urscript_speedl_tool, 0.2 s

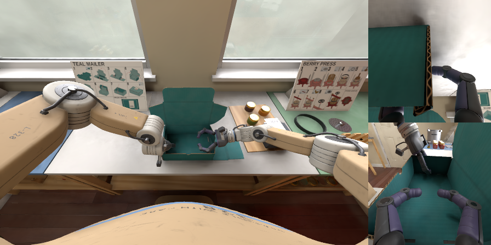R 64 542 308, -96 26 -1, -1 0 100, 29, tips 0 -23 130, 0 22 130. L -103 590 309, 1 89 46, -100 0 0, 4, tips 0 10 129, 0 -11 130. Base. Head 0 52. Camera 1403, 0 79 62, 100 0 0

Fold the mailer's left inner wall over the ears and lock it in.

speedl(in_tool([0.011, 0.008, -0.001, 0.00, 0.00, 0.00]), a=5) # right
rq_move(197) # right
set_thumb([0.000, 0.000, 0.000]) # right
set_index([0.000, 0.000, 0.000]) # right
speedl(in_tool([0.000, 0.000, 0.005, -0.04, -0.04, -0.02]), a=5) # left
rq_move(255) # left
set_thumb([0.000, 0.009, 0.010]) # left
set_index([0.000, -0.010, 0.015]) # left
set_base([0.000, 0.000, 0.00])
set_head([0.00, 0.00])
